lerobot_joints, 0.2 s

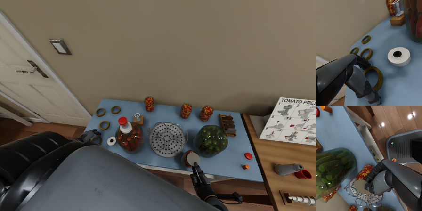R joints 40 63 -125 124 -48 -58 -73, 290 -98 127, 79 59 -16, -8 -16 -98, 0, tips 17 39 123, 24 56 125, 6 55 125, -13 42 57. L joints -47 14 31 89 -106 33 128, 182 524 18, 0 0 -100, -92 -38 0, 90, tips 17 6 124, 28 -100 125, 6 -100 125, -13 -40 67. Torso joints 782. Base. Head 25 53. Camera 117 31 769, 55 25 -80, 42 -91 0
{"right_j1.pos": 39.6, "right_j2.pos": 62.8, "right_j3.pos": -125.3, "right_j4.pos": 124.2, "right_j5.pos": -48.4, "right_j6.pos": -57.9, "right_j7.pos": -73.4, "right_grip.pos": 0, "right_thumb_x.pos": 16.7, "right_thumb_y.pos": 39.1, "right_thumb_z.pos": 123.3, "right_index_x.pos": 24.3, "right_index_y.pos": 56.3, "right_index_z.pos": 124.6, "right_middle_x.pos": 5.6, "right_middle_y.pos": 54.7, "right_middle_z.pos": 124.9, "right_ring_x.pos": -13.5, "right_ring_y.pos": 41.8, "right_ring_z.pos": 56.7, "left_j1.pos": -46.7, "left_j2.pos": 13.7, "left_j3.pos": 31.0, "left_j4.pos": 89.2, "left_j5.pos": -106.1, "left_j6.pos": 32.6, "left_j7.pos": 128.1, "left_grip.pos": 93, "left_thumb_x.pos": 17.0, "left_thumb_y.pos": 6.4, "left_thumb_z.pos": 123.6, "left_index_x.pos": 28.4, "left_index_y.pos": -99.6, "left_index_z.pos": 124.8, "left_middle_x.pos": 5.6, "left_middle_y.pos": -100.0, "left_middle_z.pos": 124.6, "left_ring_x.pos": -13.1, "left_ring_y.pos": -40.2, "left_ring_z.pos": 66.6, "t1.pos": 782.3, "forward.pos": 0.0, "left.pos": 0.0, "turn_left.pos": 0.0, "pan.pos": 24.9, "tilt.pos": 53.0}

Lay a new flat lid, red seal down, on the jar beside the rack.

{"right_j1.pos": 39.6, "right_j2.pos": 62.8, "right_j3.pos": -125.3, "right_j4.pos": 124.2, "right_j5.pos": -48.4, "right_j6.pos": -57.9, "right_j7.pos": -73.4, "right_grip.pos": 2, "right_thumb_x.pos": 16.7, "right_thumb_y.pos": 37.7, "right_thumb_z.pos": 123.3, "right_index_x.pos": 24.3, "right_index_y.pos": 58.2, "right_index_z.pos": 124.6, "right_middle_x.pos": 5.6, "right_middle_y.pos": 56.6, "right_middle_z.pos": 124.9, "right_ring_x.pos": -13.5, "right_ring_y.pos": 41.6, "right_ring_z.pos": 57.2, "left_j1.pos": -46.7, "left_j2.pos": 13.7, "left_j3.pos": 31.1, "left_j4.pos": 89.1, "left_j5.pos": -106.1, "left_j6.pos": 32.6, "left_j7.pos": 128.1, "left_grip.pos": 94, "left_thumb_x.pos": 16.9, "left_thumb_y.pos": 6.5, "left_thumb_z.pos": 123.5, "left_index_x.pos": 28.6, "left_index_y.pos": -99.5, "left_index_z.pos": 124.8, "left_middle_x.pos": 5.6, "left_middle_y.pos": -100.7, "left_middle_z.pos": 124.5, "left_ring_x.pos": -13.3, "left_ring_y.pos": -39.9, "left_ring_z.pos": 66.2, "t1.pos": 782.3, "forward.pos": 0.0, "left.pos": 0.0, "turn_left.pos": 0.0, "pan.pos": 24.9, "tilt.pos": 53.0}
